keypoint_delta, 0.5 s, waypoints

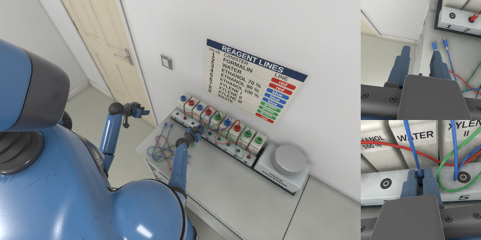R 67 990 623, 50 44 74, 83 0 -56, 12. L -267 861 675, 41 75 52, 79 0 -62, 34. Base. Camera 1065, -5 82 57, 100 6 0

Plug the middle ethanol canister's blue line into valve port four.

R499497500482497513519497489 L500499499499500500499500500 B500500500
